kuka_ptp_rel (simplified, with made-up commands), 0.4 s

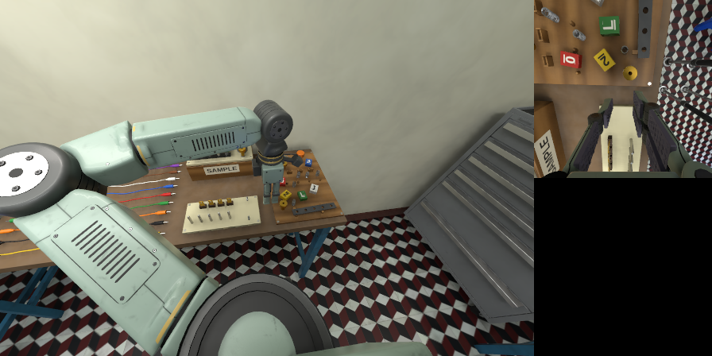R joints -59 108 78 129 68 88 15, 575 -58 78, 0 1 -100, -100 -5 -1, 32. Torso joints 595. Base. Head -7 47. Camera 235 -9 516, 68 -8 -73, -12 -99 0

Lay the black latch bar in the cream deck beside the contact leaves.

PTP_REL {A1 17.79, A2 0.68, A3 3.07, A4 -1.87, A5 1.12, A6 -2.03, A7 -16.42}
SET_torso({t1 1.7})
